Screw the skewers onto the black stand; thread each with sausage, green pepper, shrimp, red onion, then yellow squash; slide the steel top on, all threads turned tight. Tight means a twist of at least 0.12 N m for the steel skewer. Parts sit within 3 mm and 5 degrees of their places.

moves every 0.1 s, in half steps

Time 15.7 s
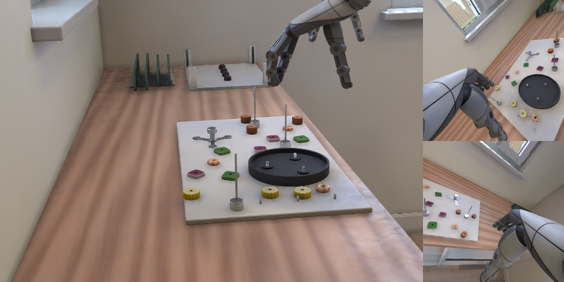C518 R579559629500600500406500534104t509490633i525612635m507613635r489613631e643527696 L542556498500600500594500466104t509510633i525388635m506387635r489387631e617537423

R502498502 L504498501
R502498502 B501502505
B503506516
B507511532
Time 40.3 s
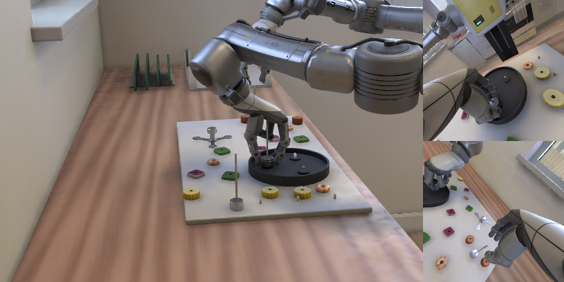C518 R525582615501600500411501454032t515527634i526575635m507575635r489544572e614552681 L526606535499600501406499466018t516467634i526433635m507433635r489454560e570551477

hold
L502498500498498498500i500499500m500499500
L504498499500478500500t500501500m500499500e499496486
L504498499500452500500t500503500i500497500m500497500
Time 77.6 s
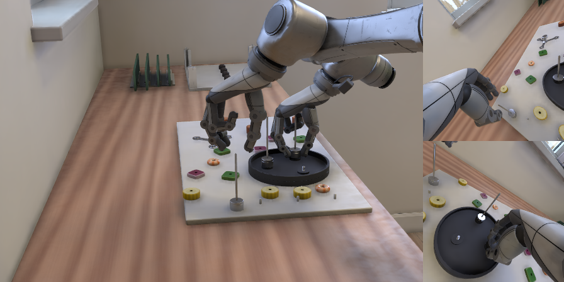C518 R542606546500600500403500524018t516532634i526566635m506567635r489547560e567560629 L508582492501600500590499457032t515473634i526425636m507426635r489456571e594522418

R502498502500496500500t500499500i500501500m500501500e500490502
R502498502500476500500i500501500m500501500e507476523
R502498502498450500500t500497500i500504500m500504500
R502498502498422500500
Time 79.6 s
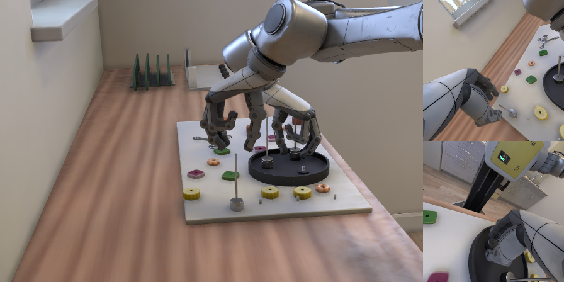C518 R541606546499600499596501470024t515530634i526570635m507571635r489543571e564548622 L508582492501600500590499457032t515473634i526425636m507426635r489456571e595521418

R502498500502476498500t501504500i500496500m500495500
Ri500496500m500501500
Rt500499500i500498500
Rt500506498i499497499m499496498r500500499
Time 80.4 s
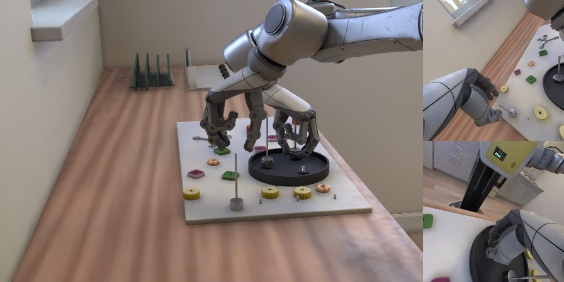C518 R542606546499600500587501451016t516534634i525567635m506567635r489543568e565549625 L508582492501600500590499457032t515473634i526425636m507426635r489456571e595521418

R502498502500604500500t501515496i499493498m500493498r500500497
R502498502500608500500t501517494i499491497m500492497r500500497e538482586
R502500502500608498500t501519494i498490497m500491497r500501497
R500500502500608500500t501519493i498490497r500501497
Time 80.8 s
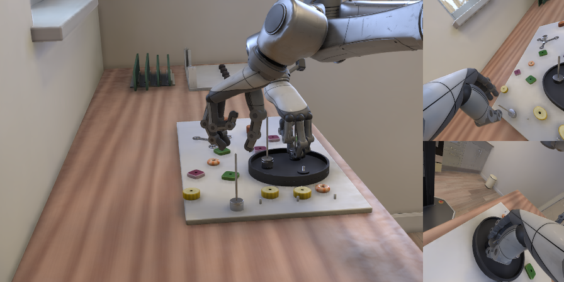C518 R542606546499600501528502404016t516534634i526567635m506567635r489544564e573545643 L508582492501600500590499457032t515473634i526425636m507426635r489456571e595521418

R500500502500604500500t501519493m500490496r500501497
R502500502498596500500t501519494r500501497
R504500499498594500500t500519494i498489497e518524527
R504500499498596500500t500519494r500501499
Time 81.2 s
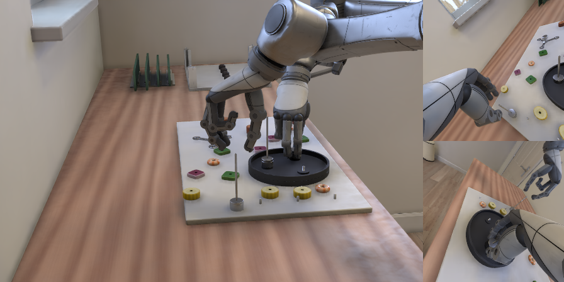C518 R542606546500600502459501409016t516534634i525566635m506566635r489545561e579543652 L508582492501600500590499457032t515473634i526425636m507426635r489456571e594521418

R502500500498602500500t500520493r500502499
R502500500498606500500t500520493m500491496
R502500500498610500500t500520493
R502498500500610500500t500520493e456536425
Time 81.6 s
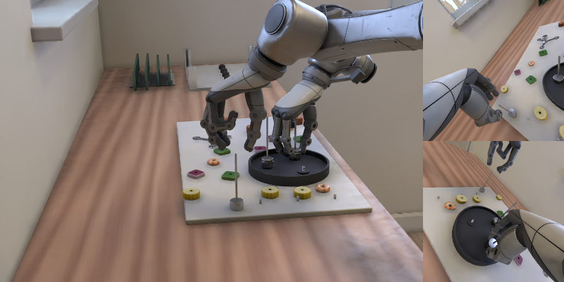C518 R542606546501600500407501463016t516534634i525566635m506566635r489547560e576554647 L508582492501600500590499457032t515473634i526425636m507426635r489456571e594521418

R502498500500608500500t500520493
R502498500500590502500t500520493
R502498502500568502500t500516495i499493497m500493497e470498433
R502498502500540500500t500506498i500497499m500497499e481482459
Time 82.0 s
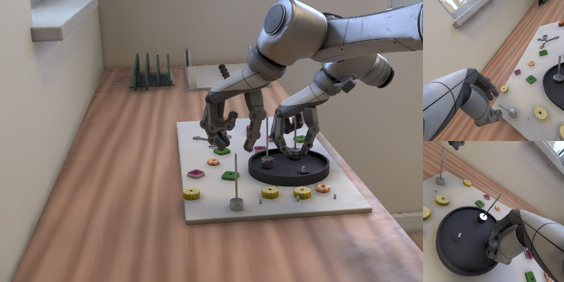C518 R542606546501600500402501521016t516534634i526566635m507566635r489547560e568558631 L508582492501600500590499457032t515473634i526425636m507426635r489456571e594521418

R502498502500516500500t500499500i500501500m500501500e491476486
R502498502500504500500
R502498502500498500500i499501500m500501500
R502498502500480500500t500500499i500501500m500501500
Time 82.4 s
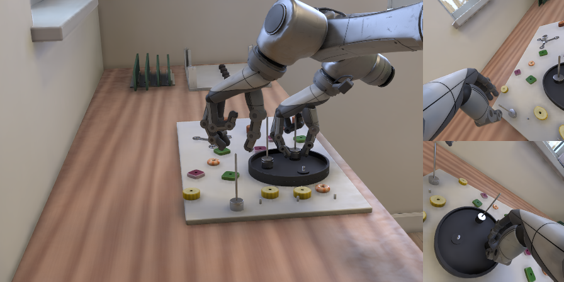C518 R542606546501600501403501522020t515532634i525568635m506568635r489547560e567554629 L508582492501600500590499457032t515473634i526425636m507426635r489456571e595521418

R502498502498456502500t500498500i500503500m500503500
R502498502498428500500t499497500i500504500m500504500
R503500504498404500500t499497500e544480587
R503500504498392500500t500499500r500498504
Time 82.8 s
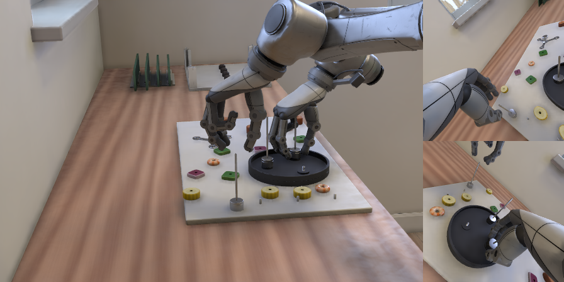C518 R542606546501600501406501467027t515529634i525572635m506572635r489547560e572552641 L508582492501600500590499457032t515473634i526425636m507426635r489456571e595521418

R503500504498390500500i500501500r500499505
R500500502498392498500r500499506
R500498502498394498500r500499506
R500498502498400500500r500499505
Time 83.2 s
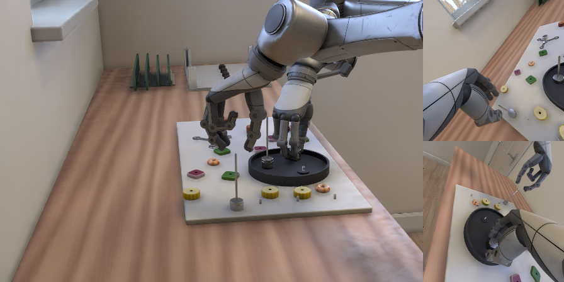C518 R542607546500600502456502410027t515529634i526572635m506572635r489545568e579542651 L508582492501600500590499457032t515473634i526425636m507426635r489456571e594520418

R498498500498408500500r500498504
R496498501498410498500r500499503e479486468
R498498500500404498500
R502498500499396496500
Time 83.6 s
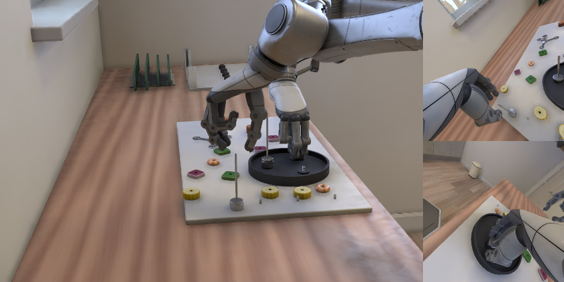C518 R542607546498600502522502403027t515529634i526572635m506572635r489544571e576538646 L508582492501600500590499457032t515473634i526425636m507426635r489456571e594521418

R502498498499392496500
R504498497499390496500
R504498497501390496500e453530399
R504498499501394496500t500501500i500498500m500498500
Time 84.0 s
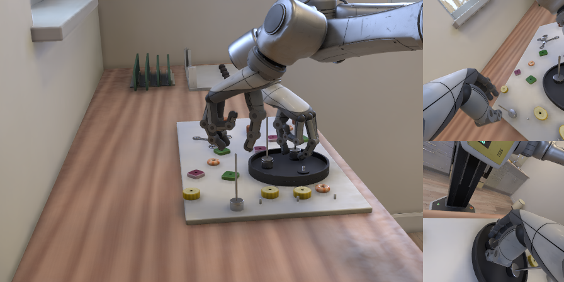C518 R542607546498600500585501447027t515529634i526572635m506572635r489544571e567545631 L508582492501600500590499457032t515473634i526425636m507426635r489456571e594521418

R502498500502414498500t501504500i500495500m500496500
R502498500502440498500m500496500e479504439
R502498500504470497500i500495500m500495500
Rt500498500i500499500m500495500
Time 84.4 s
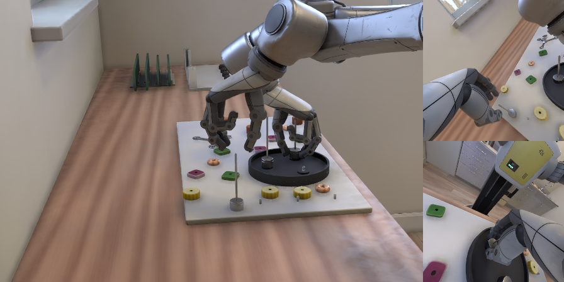C518 R542606546499600500598501480020t515532634i526568636m506568635r489544571e563546619 L508582492501600500590499457032t515473634i526425636m507426635r489456571e595521418

R502498500502498500500t500504499i500497499m500498499
Rt501513497i499494498m500496498r500500497
R502498500502506500500t502520494i498490497m500492496
R502498502502528500500t502519494i498490497m500491496r500500497
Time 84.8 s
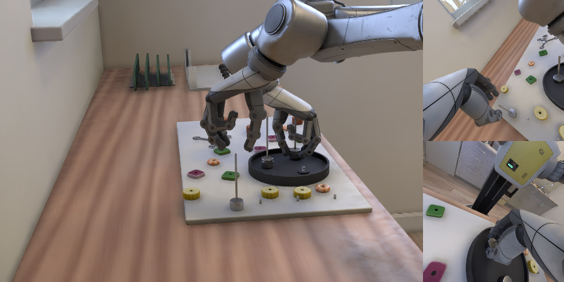C518 R542607546499600500597501477016t516534634i526566635m506567635r489544569e563546619 L508582492501600500590499457032t515473634i526425636m507426635r489456571e595521418

R502498502502552500500t501519494i498489497m500490496r500500497
R502498500502580500500t501519494r500500497e520496559
R502498502500600500500t501519494r500500497
R502498502500610500500t501520493r500501497e538476586
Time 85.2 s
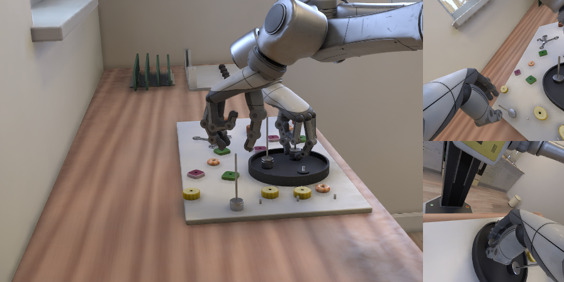C518 R542607546499600501567501426016t516534634i526566635m507566635r489544565e568545632 L508582492501600500590499457032t515473634i526425636m507426635r489456571e595521418

R502498502500610498500t501520493r500501497
R500500502500606500500t501519493r500501497
R500500502500602500500t501519493r500501497
R500500502498594500500t501519494
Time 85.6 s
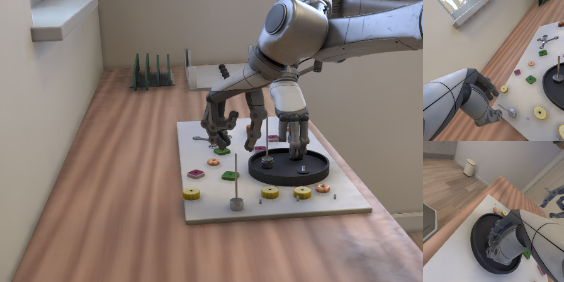C518 R542607546500600502498502400016t516534633i526566636m507566635r489545561e576537647 L508582492501600500590499457032t515473634i526425636m507426635r489456571e595521418

R502500502498588500500t501519494r500501498
R502500502500588500500t501519494r500501499e510536518
R502500502500596500500t501519493
R502500500498604500500t501519493
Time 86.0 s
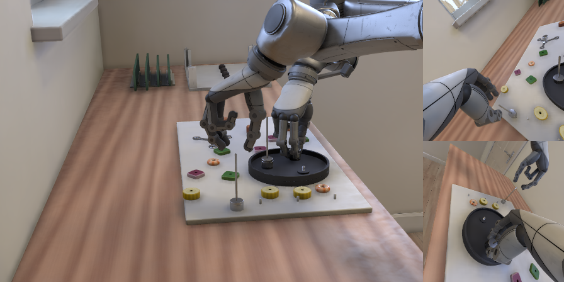C518 R542607546501600502437502423016t516534634i526566636m507566635r489546560e579542651 L508582492501600500590499457032t515473634i526425636m507426635r489456571e594520418

R502500500498608500500t501519493
R502498500498610500500t501519494e460544437
R502498500500612502500t501519494
R502498500500604502500t501519494e453520412
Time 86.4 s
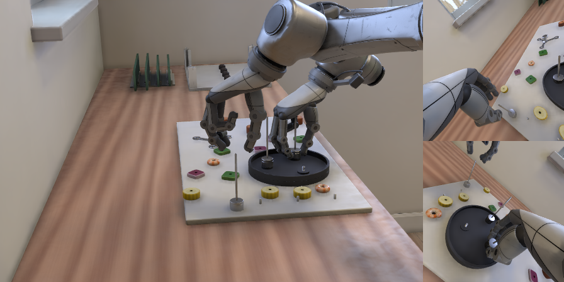C518 R542607546501600500400501490016t516534634i526566635m507566635r489546560e572552640 L508582492501600500590499457032t515473634i526425636m507426635r489456571e594521418

R502498502500582502500t501519493
R502498502500556502500t500512497i499494498m500495498
R502498502500528500500t500502500i500499500m500499500
R502498502500510500500t500499500i500501500m500501500
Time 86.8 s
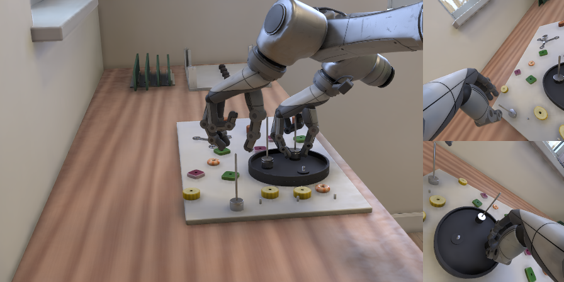C518 R542607546501600500403501525018t516532634i526566636m507567635r489546560e567554629 L508582492501600500590499457032t515473634i526425636m507426635r489456571e595521418

Ri500501500m500501500
R502498502498492500500i500501500m500501500
R502498502498472500500t500500499i500501500m500501500
R502498502498446500500t500497500i500504500m500504500
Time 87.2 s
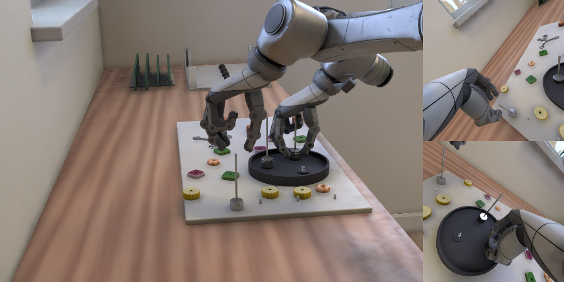C518 R542607546501600500401501512021t515531634i526568636m507568635r489546560e568554631 L508582492501600500590499457032t515473634i526425636m507426635r489456571e595521418

R502500502500416500500i499505500m500505500e536484578
R503500504500398500500i500503500
R503498504498390500500i500502500r500498504e547470582 Le495500505
R502500502496390501500r500499506
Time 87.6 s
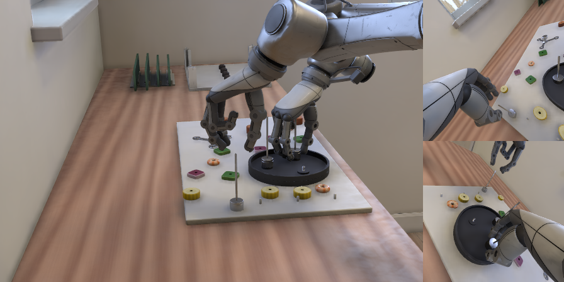C518 R542607546501600502418502442028t515529634i526572636m507573635r489545562e575549646 L508582492501600500590499457032t515473634i526425636m507426635r489456571e594520418

R500498502496392501500r500499507
R500498502498396498500r500499506e513426514
R500498502498404498500r500499505
R498498502498412500500
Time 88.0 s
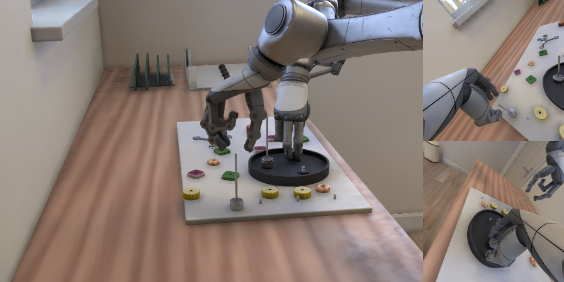C518 R542607546500600502477502403028t515528634i526572636m507573635r489544570e579536650 L508582492501600500590499457032t515473634i526425636m507426635r489456571e595521418

R498498500498412500500r500499502e478518472
R500498500500406498500e468560462
R502498500499398496500
R502498500499392496500
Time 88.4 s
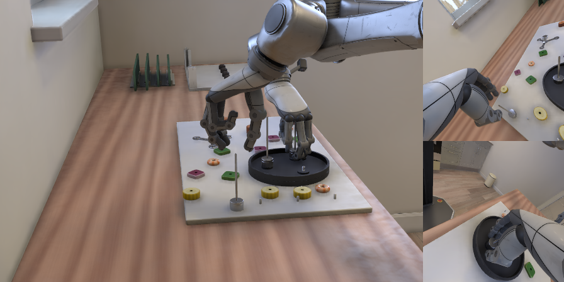C518 R542607546498600501545502411028t515528634i526572636m507573635r489543571e573542643 L508582492501600500590499457032t515473634i526425636m507426635r489456571e594520418

R504498499499390496500e452532408 Le496506503
R504498497501388496500
R502498498502398498500t500502500i500496500m500497500
R502498500502420498500t501504500i500494500m500495500e473508416
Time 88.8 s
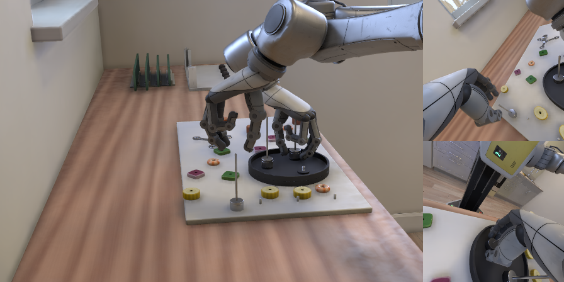C518 R542607546499600499594501465026t515529634i526571636m507572635r489543571e565547625 L508582492501600500590499457032t515473634i526425636m507426635r489456571e594521418

R502498502502446498500i500494500m500495500
Rt501504501i500494500m500495500
R502498500502492500500i500499500m500495500
Rt500499500i499497499m500499500
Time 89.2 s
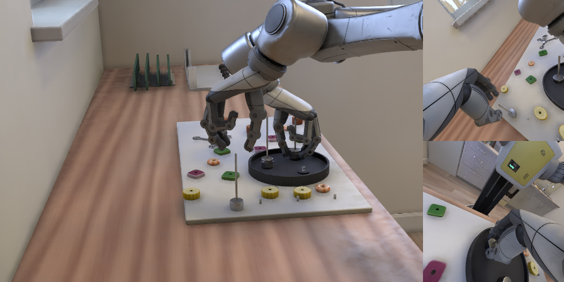C518 R542607546499600499598501482019t515532635i526567636m507567636r489543571e563547619 L508582492501600500590499457032t515473634i526425636m507426635r489456571e595521418

R502498500502500500500t501507498i499494498m500497498r500500499
R500500500502510500500t501515495i498490497m500493497r500500497
R500498500502532500500t502522492i498488496m500490495
R502498502500558500500t502520493i498488496r500500497
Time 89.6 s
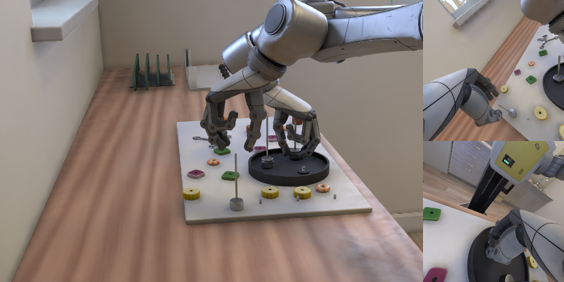C518 R542607546499600500594501467016t516534634i526566636m507566635r489543568e564547621 L508582492501600500590499457032t515473634i526425636m507426635r489456571e595521418

R502498502500586500500t502520493i498487496m499490496r500500497e523494571
R502498502500604500500t502520493r500500497
R502498502500612498500t502520493r500500497e540478588
R500498502500612498500t502520493r500501497
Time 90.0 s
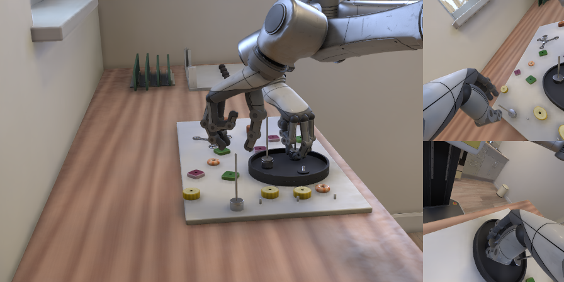C518 R542607546499600501548501412015t516534634i526565636m506566635r489543565e570544638 L508582492501600500590499457032t515473634i526425636m507426635r489456571e595521418

R500500502500606500500t502520493r500501497
R500500502500602500500t501520493r500501497
R500500502498596500500t501520493r500501498
R502500502498590500500t501520493r500501498e521512532
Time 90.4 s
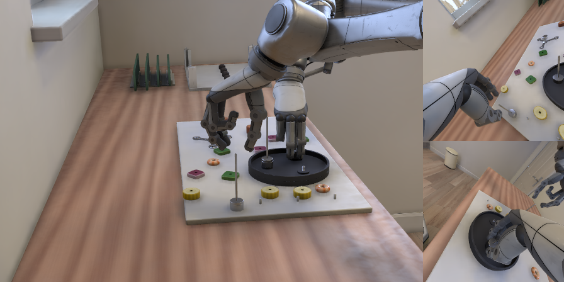C518 R542607546500600502478502402015t516534634i527565636m506566635r489545561e578537649 L508582492501600500590499457032t515473634i526425636m507426635r489456571e594521418

R504500501498592500500t501520493r500501499
R502498502498602500500t501520493r500502499
R502498500498608500500t501520494
R502498500498610500500t501520493
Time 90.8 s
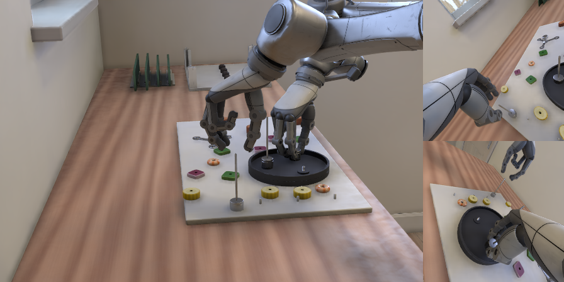C518 R542607546501600501419501442015t516534634i527565636m506566635r489547560e578547650 L508582492501600500590499457032t515473634i526425636m507426635r489456571e595521418

R502498500498610502500t501520493
R502498500500610502500t501520493
R502498502500598502500t501521493e458522415
R504498501500576502500t501520493i497489496e467502429
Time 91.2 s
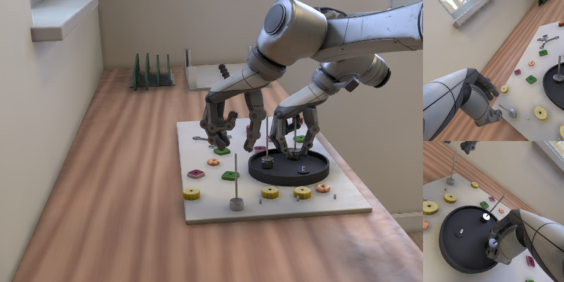C518 R542607546501600500401501512015t516534634i526564636m506565635r489547560e569555634 L508582492501600500590499457032t515473634i526425636m507426635r489456571e594521418

R504498501500548500500t500510497i499495498m500496498
R502498502500522500500t500499500i501500500m500501500e491496475
Ri501500500
Ri500501500m500501500
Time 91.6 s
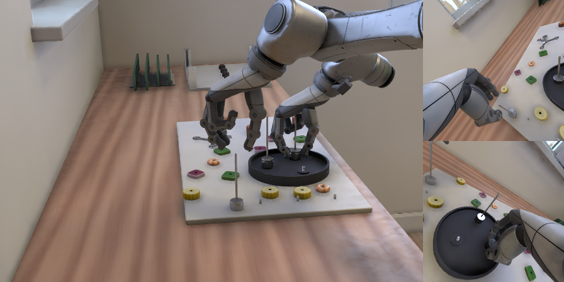C518 R542607546501600500404501527019t515532634i527566636m506567635r489547560e566553628 L508582492501600500590499457032t515473634i526425636m507426635r489456571e594520418

R504498501500484500500t500500499i499501500
R504498501500462500500t500499500i499502500m500501500
R502498502498434500500t499495500i499506500m500505500r500499501
R502498502498410500500i499508499m501506500r500498505e540484584
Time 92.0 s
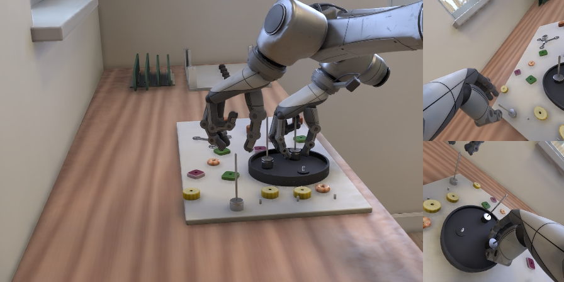C518 R542607546501600501400501493025t515529634i526570636m506570635r489546561e569552635 L508582492501600500590499457032t515473634i526425636m507426635r489456571e594520418

R503500504498394500500t500497500i499505499m501506500r500497507
R503500504498388500500t500501500m501502500r500497507e545466581
R502498502498388500500i500499500r500499506
R502498502498388498500m500499500r500500504
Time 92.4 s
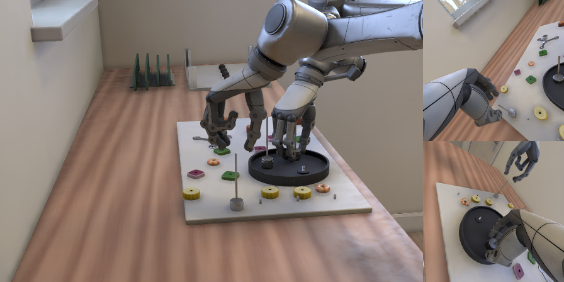C518 R542607546501600502436502423028t515529634i525573635m507573635r489543569e578545650 L508582492501600500590499457032t515473634i526425636m507426635r489456571e595521418

R500498502498396498500e506426499
R498498500496408499500
R498498500498416500500r500500501e484474473
R498498500498412500500e476536470
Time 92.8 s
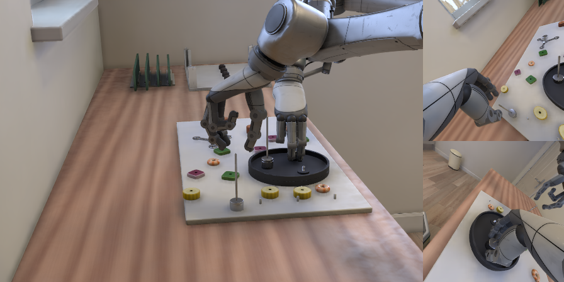C518 R542607546498600502498502400028t515529634i526573635m507573635r489544571e577533648 L508582491501600500590500457032t515473634i526425636m507426635r489456571e595520418

R500498500500404498500
R502498500499396496500
R502498500499390496500
R504498497501388496500
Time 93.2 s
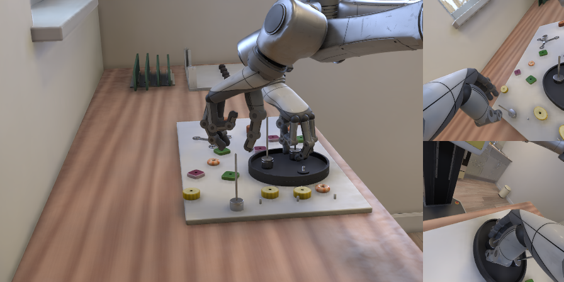C518 R541607546498600500567502426028t515529634i526573635m507573635r489544571e570543637 L508582492501600500590499457032t515473634i526425636m507426635r489456571e594521418

R504498497501388496500e454522395
R502498500501404496500t501503500i500497500m500496500
R502496500502426498500t501504500i500496500m500495500
R502498500502454498500i500496500m500495500
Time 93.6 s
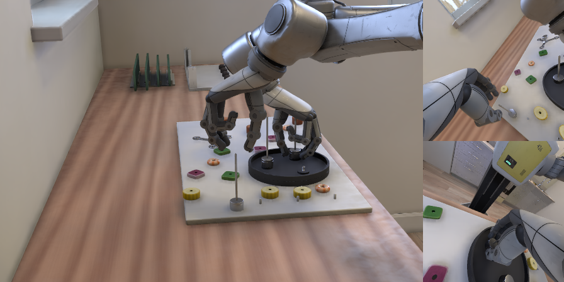C518 R542607546498600499598501479022t515532634i526570635m507569635r489544571e564546621 L508582492501600500590499457032t515473634i526425636m507426635r489456571e594520418

R502498500t501503500i500496500m500495500
Rt500499500i500496500m500495500
Ri500498500m500500499
Rt500506498i499498499m500497498r500500499
R500498500502516500500t501515496i499494498m500494497r500500497
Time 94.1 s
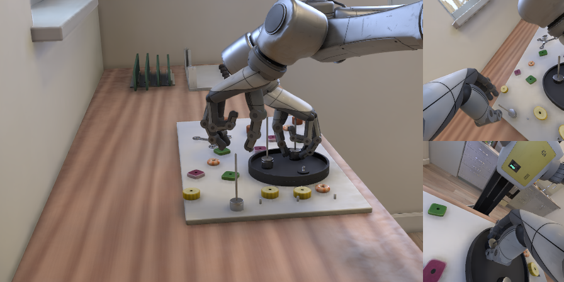C518 R542607546499600499598501483020t515531634i526568636m507567635r489544571e563547619 L508582492501600500590499457032t515473634i526425636m507426635r489456571e595520418

R502498500502538500500t502522494i498490497m499490496
R502498502502568500500t502520494r500500497e514494550
R502498502500596500500t501519494m499490496r500500497
R502498502500610498500t501513496i499493497m500493497r500500497e537484588
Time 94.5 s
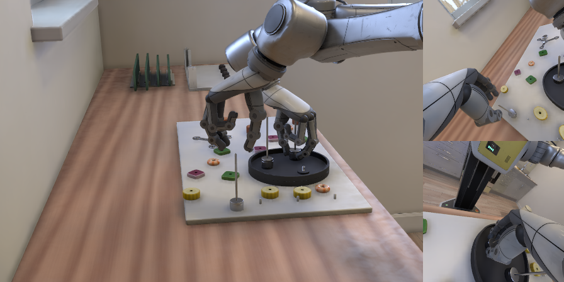C518 R542607546498600501581502441016t516534634i525567635m506566635r489544568e567545630 L508582492501600500590499457032t515473634i526425636m507426635r489456571e595521418

R502498502500612498500t501516495i499491497m500492497r500500497
R500500502500608500500t501518494i499490497m500491497r500501497e539468572
R500500502498602500500t501519494m500490496r500501497e536454556
R500500502498594500500t501519494r500501497
